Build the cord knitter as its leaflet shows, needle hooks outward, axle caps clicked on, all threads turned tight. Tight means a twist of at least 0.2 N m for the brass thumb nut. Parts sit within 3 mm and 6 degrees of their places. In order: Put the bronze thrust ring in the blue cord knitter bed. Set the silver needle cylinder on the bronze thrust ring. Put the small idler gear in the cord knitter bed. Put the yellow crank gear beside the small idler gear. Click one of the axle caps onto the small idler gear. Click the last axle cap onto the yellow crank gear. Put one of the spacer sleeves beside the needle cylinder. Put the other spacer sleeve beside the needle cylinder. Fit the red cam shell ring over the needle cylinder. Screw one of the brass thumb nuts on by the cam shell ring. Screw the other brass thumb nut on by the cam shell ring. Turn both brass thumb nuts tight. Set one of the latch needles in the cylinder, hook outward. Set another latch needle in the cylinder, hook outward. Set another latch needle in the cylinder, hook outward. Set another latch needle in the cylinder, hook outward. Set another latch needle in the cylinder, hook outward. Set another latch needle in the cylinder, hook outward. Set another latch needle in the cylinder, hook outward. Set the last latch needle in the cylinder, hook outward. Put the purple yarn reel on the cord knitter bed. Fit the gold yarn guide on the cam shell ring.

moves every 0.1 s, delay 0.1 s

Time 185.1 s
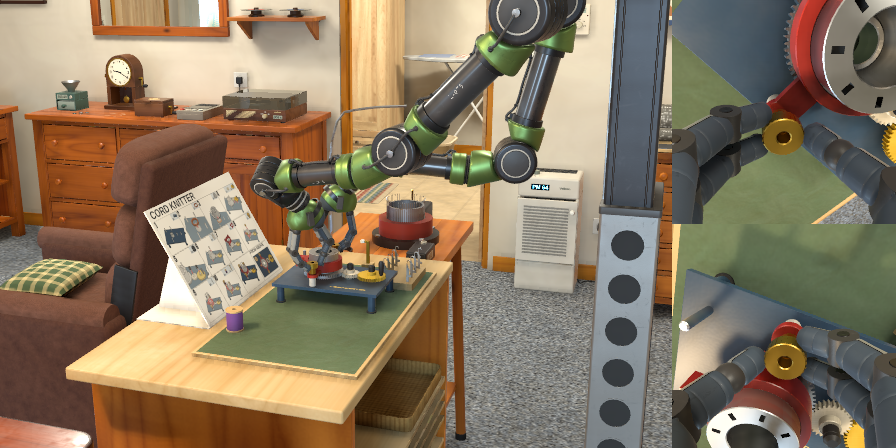C516 R497669791488599498599512511020t500480645i512517646m488517648e607614780 L484669756511599505591488539020t500521645i512484647m488483647e534592705

R500495500500430501500 L502496498501432500500t500501500
R499496499499425501500 L502496499501426500500t500498500
R498497499498422501500 L503497500501423500500
R499498500498422501500t500501500i500502500m500503500 L502498500501423500500
R499500500499421500500 L502500500502423501500
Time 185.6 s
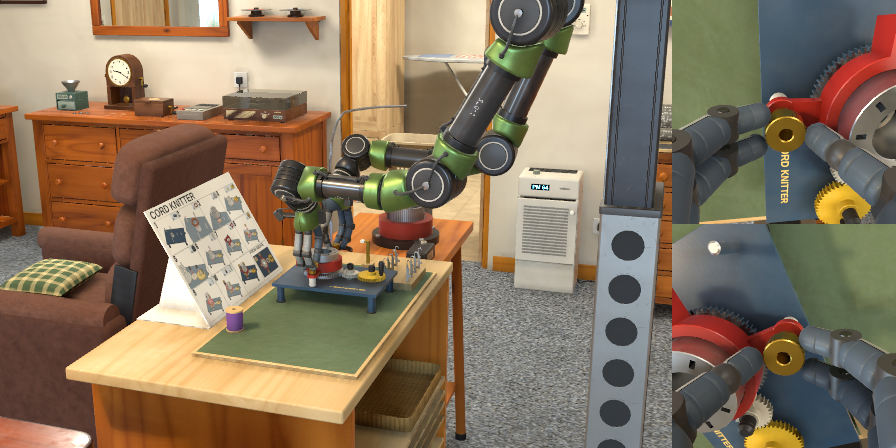C516 R497669791495599491546511588024t500477645i512519647m488518647e589608788 L484669755503599510522490597022t500522645i512483646m488482646e557609691

R500501499499427500500t500504500i500495500m500495500 L502501500502429501500t500501500i500503501m500503501
R501500498499440499500t500504500i500495500m500495500 L501500501502441502500
R502499498499460499500t500499500i500495500m500495500 L501499501502461502500m500504500
R502498499499486499500t500502499i500499499m500499499 L501499501502487501500t500496499i500500499m500501499
R501499499500513500500t500507498i500495498m500496498 L501499501501513501500t500492498i500502498m500504498
